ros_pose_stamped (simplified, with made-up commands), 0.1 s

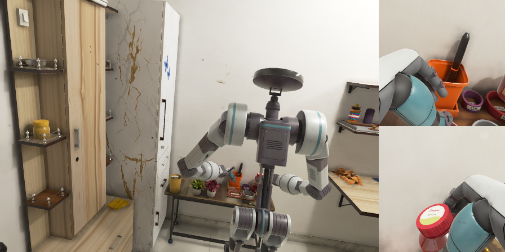R 842 -135 666, 50 65 -57, 82 -56 8, 80, tips 20 6 153, 29 104 155, 5 110 155. L 742 104 661, 27 -61 -74, -96 -27 -12, 28, tips 21 -34 154, 29 -82 154, 6 -83 154. Base. Camera -1258 240 1629, 96 15 -26, 17 -98 8
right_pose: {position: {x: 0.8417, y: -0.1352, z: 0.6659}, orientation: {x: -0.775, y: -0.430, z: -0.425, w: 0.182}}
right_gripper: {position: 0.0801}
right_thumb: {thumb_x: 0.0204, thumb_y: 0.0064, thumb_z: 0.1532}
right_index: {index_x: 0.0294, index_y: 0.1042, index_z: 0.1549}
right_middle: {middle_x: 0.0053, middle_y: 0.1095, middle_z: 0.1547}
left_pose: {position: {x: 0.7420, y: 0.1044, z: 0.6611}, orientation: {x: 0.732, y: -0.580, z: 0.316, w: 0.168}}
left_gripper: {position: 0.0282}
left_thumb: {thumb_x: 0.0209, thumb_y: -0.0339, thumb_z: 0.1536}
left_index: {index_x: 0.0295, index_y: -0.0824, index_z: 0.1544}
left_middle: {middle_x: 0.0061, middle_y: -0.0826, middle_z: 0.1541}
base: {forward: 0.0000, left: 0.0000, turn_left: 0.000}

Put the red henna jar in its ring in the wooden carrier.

right_pose: {position: {x: 0.8569, y: -0.1343, z: 0.6439}, orientation: {x: -0.776, y: -0.429, z: -0.428, w: 0.175}}
right_gripper: {position: 0.0653}
right_thumb: {thumb_x: 0.0219, thumb_y: 0.0304, thumb_z: 0.1523}
right_index: {index_x: 0.0287, index_y: 0.0913, index_z: 0.1541}
right_middle: {middle_x: 0.0073, middle_y: 0.0985, middle_z: 0.1536}
left_pose: {position: {x: 0.7148, y: 0.1093, z: 0.6461}, orientation: {x: 0.744, y: -0.563, z: 0.294, w: 0.208}}
left_thumb: {thumb_x: 0.0210, thumb_y: -0.0338, thumb_z: 0.1536}
left_index: {index_x: 0.0298, index_y: -0.0818, index_z: 0.1541}
left_middle: {middle_x: 0.0062, middle_y: -0.0825, middle_z: 0.1542}
base: {forward: 0.0001, left: 0.0000, turn_left: 0.000}
